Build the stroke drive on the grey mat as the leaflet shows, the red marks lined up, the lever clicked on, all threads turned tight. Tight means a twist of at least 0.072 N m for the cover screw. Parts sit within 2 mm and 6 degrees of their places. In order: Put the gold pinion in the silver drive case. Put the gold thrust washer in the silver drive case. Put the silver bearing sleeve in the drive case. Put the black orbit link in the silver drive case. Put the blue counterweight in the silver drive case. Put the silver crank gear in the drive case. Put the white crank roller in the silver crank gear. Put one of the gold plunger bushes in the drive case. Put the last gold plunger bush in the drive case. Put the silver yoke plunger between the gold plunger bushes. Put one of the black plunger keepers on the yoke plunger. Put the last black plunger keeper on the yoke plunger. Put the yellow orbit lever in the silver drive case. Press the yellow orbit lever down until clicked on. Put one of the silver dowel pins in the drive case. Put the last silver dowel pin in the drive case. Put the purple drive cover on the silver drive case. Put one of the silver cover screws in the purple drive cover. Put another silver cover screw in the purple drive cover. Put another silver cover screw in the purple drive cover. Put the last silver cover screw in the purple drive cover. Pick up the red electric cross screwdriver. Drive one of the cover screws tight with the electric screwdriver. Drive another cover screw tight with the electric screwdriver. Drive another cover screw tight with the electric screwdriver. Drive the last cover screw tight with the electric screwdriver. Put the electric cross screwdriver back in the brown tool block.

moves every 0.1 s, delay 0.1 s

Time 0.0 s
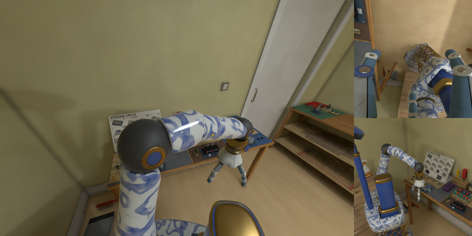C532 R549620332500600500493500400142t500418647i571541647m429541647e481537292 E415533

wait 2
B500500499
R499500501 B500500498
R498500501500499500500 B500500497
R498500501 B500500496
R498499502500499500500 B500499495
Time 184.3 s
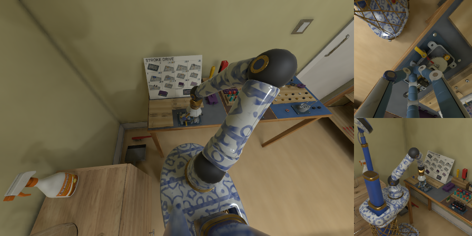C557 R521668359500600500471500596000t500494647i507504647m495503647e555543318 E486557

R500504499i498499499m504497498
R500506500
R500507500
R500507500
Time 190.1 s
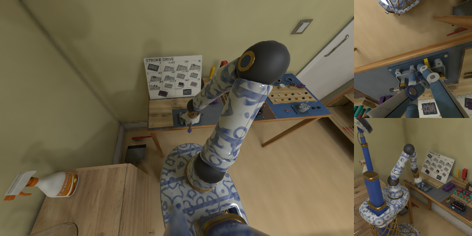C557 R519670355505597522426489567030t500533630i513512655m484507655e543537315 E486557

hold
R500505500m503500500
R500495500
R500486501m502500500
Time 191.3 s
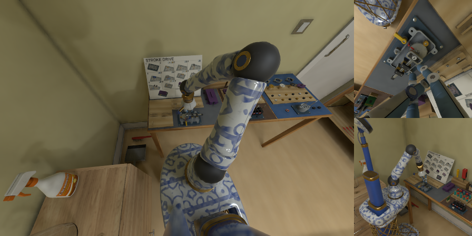C557 R516661371513598513471491595032t500533630i513513655m483509656e543541321 E486557

R499515507m501500500
R500512501m499501500
R500508500m499501500
R500506500
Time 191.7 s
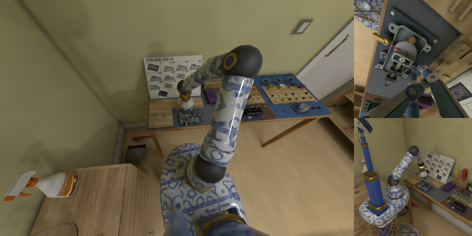C557 R514668377516598511487491599031t500533630i513513655m483509656e540546328 E486557

R501506499
R501506499m498501500
R500506500m499500500
R500508500m498500500
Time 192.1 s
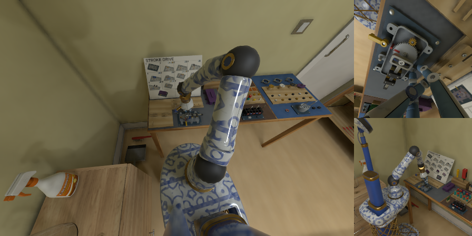C557 R514670377516598512487490599029t500533630i513513655m486508656e540547329 E486557

R500510500
R500512499
R500514499
R501514500m496503500
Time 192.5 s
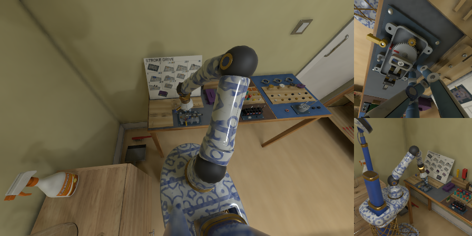C557 R514670378517598513487489599028t500533630i513513655m487506655e539547330 E486557

Rm496504500
Rm496504500
Rm495505500
R501512500m495505500
R501505499m493507500
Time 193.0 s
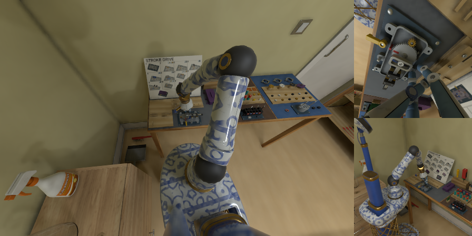C557 R514670378518597514487489598028t500533630i513513655m487505655e538547331 E486557

R501496500m492508500
R501487500m491508500
R501481500498500503500m493505500
R503482501493501510500m502498500e528501492
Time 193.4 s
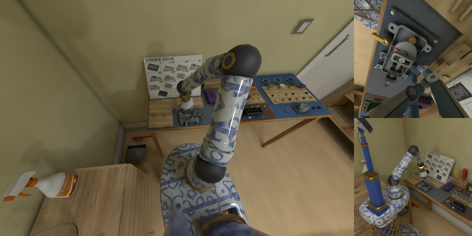C557 R514666377516598512487490599034t500533630i513513655m480512655e539545327 E486557

R505487503488501516500m508494499e543512498
R505493503491500512500
R501498501497500505500m504497500
R499500500499500501500
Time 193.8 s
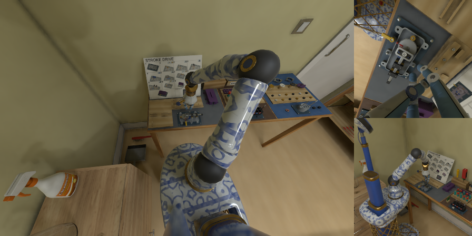C557 R515662378501600500489500599030t500533630i513513655m485509655e551548325 E486557

Rm499500501
hold
hold
Rt500485511i509504502m492505501
Rt500454524i528514502m473516501
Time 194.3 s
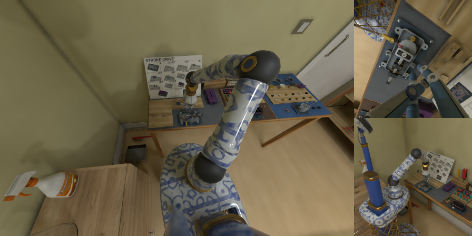C557 R515662378500600499489501599030t500533630i513513655m485508656e553548326 E486557

Rt500424524i547523496m455526495
Rt500404507i549524490m452528490
Rt500430496i536518489
Rt500457490i520510492
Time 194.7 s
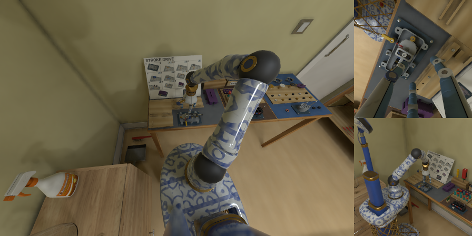C557 R515662378500600499489501599089t500462657i551531654m448529654e552548326 E486557

Rt500483494m492505496
hold
R501499501t500501499i498499500m501500500
R506495505500502500500t500509500i493496500m507496500
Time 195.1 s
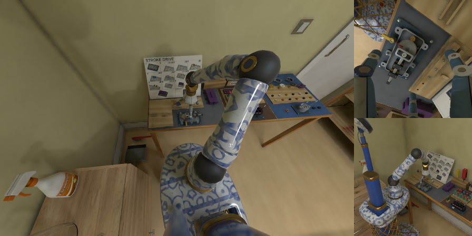C557 R515662378500600499489501599142t500419647i570541647m429541647e552548326 E486557

R512492511500503500500t500512500i490494500m511494500
R522494519500505500500t500511500i491494500m509495500
R531499526500508500500t500507499i491495499m509495499
R538503533500512500500t500505500i491495500m509495500
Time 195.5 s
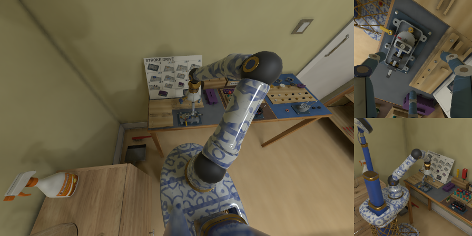C557 R521659383500600499493501600124t500430647i561535647m439535647e555549326 E486557

R542504537501514500500t500504500i490495500m510494500e515521513
R544503539501515500500t500506500i490494500m510494500e515524514
R546503539500516500500t500507500i490494500m510494500e512526516
R544504539501515500500t500508500i490494500m510494500e509528517
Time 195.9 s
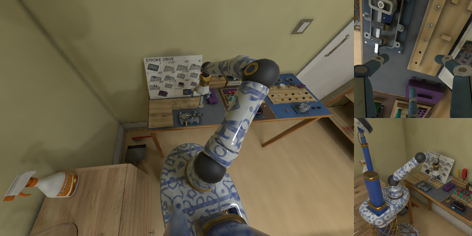C557 R538660399499600499514501599104t500437647i550529647m450529647e561558331 E486557

R543504537501514499500t500508500i490494498m510494498e506529518
R537504532501511499500t500508499i490494494m510494494e503528517
R530506527501508499500t500508500i490494491m510494491e501528516
R521511519501505499500t500508500i489494488m511494488
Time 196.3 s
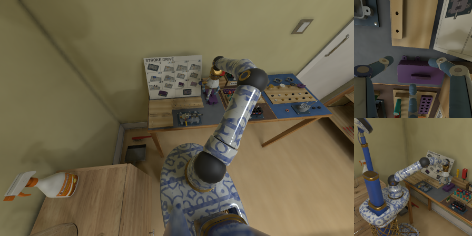C557 R557662415498600499533501594078t500447647i538522645m462522645e564571339 E486557

R511514511t500511496i490494491m510494491
R504509505501501499500t500512492i490494495m510495495
Rt500512488i496497498m505497498
Rt500511489i496498499m504498499
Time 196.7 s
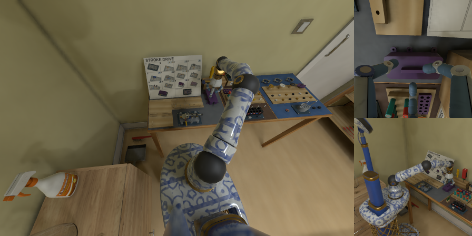C557 R563666420499600499538501593054t500457645i526515634m473515634e564579343 E486557

R500500500500500500500t500510493m503498499
R500500500t500508497i498499500m502499500
Rt500506500
Rt500494503i498499499m502499499
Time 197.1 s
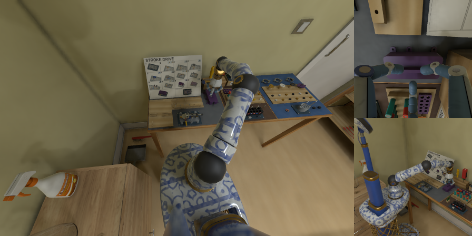C557 R563667421499600500538501592036t500472632i522513632m479512632e564579343 E486557

Rt500493502i497498499
R500501500t500503499i499500500m500499500
R500506500t500507498i501500501m499500501
R500511500
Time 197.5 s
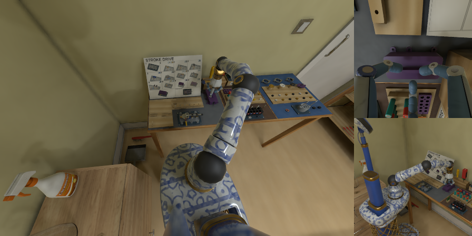C557 R563667421499600500538501592035t500469634i519511632m480511632e564579343 E486557

R500512500
R500510500
R500506500
R500503500t500502500i497499500m503499500
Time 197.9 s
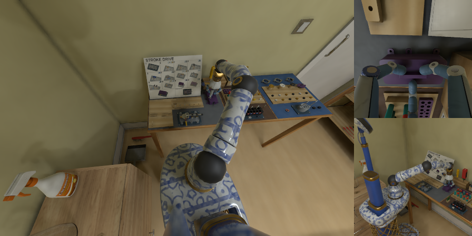C557 R563672421499600500538501592032t500476633i521512633m479511633e564581344 E486557

Rt500504500i495498500m505498500
Rt500504500
Rt500504500i495497500m505497500
Rt500504500i495497500m505497500
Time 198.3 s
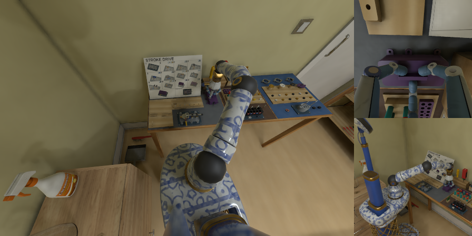C557 R563672421499600500538501592025t500479633i517510633m483510633e564582344 E486557

Rt500504500
Rt500504500i495497500m505497500
Rt500504499i500500499m500500499
Rt500505499
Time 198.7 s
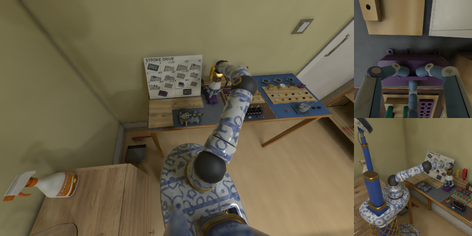C557 R563672421499600500538501592016t500483633i514508633m486508633e564582344 E486557

Rt500505500
Rt500505500
Rt500501498i496498498m504497497
Rt500502497i493496496m508494495
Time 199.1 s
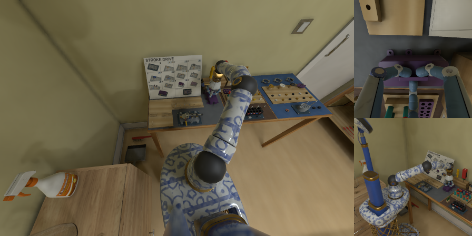C557 R563672421499600500538501592014t500488633i514508632m485509633e564582344 E486557

Rt500504495i490495494m511493493
R500498500i492496495
R500493500t500506497i493498497
R500486500t500505497i494500498
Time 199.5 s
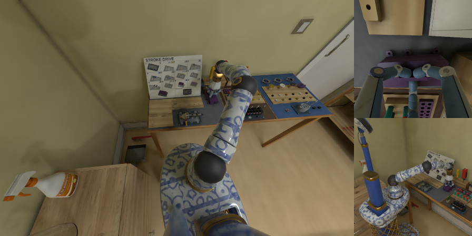C557 R563672421499600500538501592010t500488632i510503630m487508632e564582344 E486557

R500476499i494501498
R498467498m510493494
R492460493500496500500
R485459485500491500500
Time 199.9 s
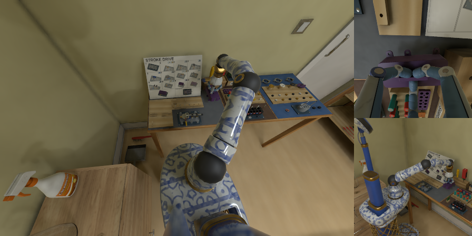C557 R562660420499600500537500593009t500488632i509503630m487508633e563576342 E486557

R472474474500479500500e503468478
R462492465500467500500i494503497m509492493
R462501465499463500500
R464502467499462500500
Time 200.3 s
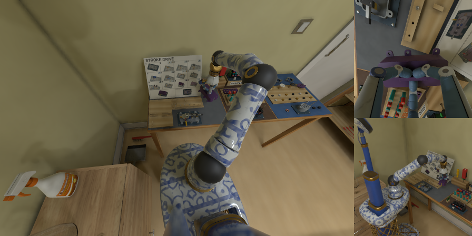C557 R549652408500600501501499600009t500488632i509503630m486508633e564562333 E486557

R466502468499461501500
R467502469499461501500e504491488
R466502469499461500500e504493490
R465502469499462500500
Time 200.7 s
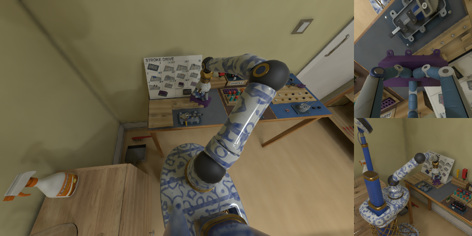C557 R535653394500600500445500584009t500488632i509503630m486508633e564555326 E486557

R464502467499464500500i494504498m510492493
R466503468499469500500
R473507475499478501500
R483510484499488501500
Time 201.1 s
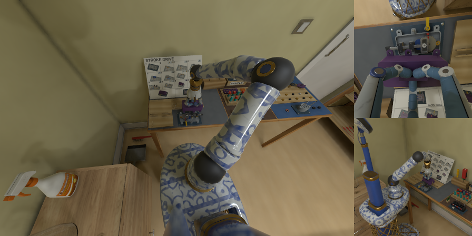C557 R520654379501600500411501546009t500489632i509503631m486508633e562551323 E486557

R492507492
hold
R500500500
Ri495505499m510491492
B499500500
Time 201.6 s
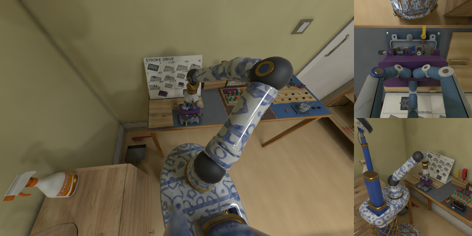C557 R516657376500600499408500540009t500489632i509503631m486508633e562551324 E486557

B492501500
R500499500i494498495m511494493 B481503500
B477504500
B484502500
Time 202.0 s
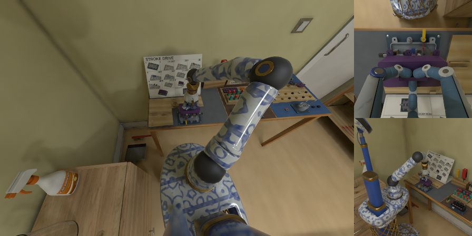C557 R516657376500600499408500540009t500489632i509504631m486508633e562551323 E486557

hold
Ri494500497
hold
hold
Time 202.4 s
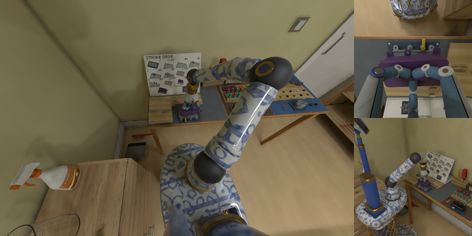C557 R516657376500600499408500540008t500489632i509502630m487508633e562551323 E486557

hold
hold
R500499500i495502498m510492493
hold
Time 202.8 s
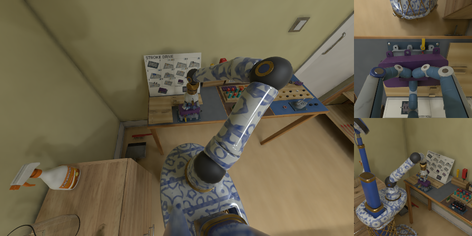C557 R516657376500600499408500540008t500489632i509502630m487508633e562551324 E486557

R500499500e500503497
Re500505495
Re499506494
Re499507494
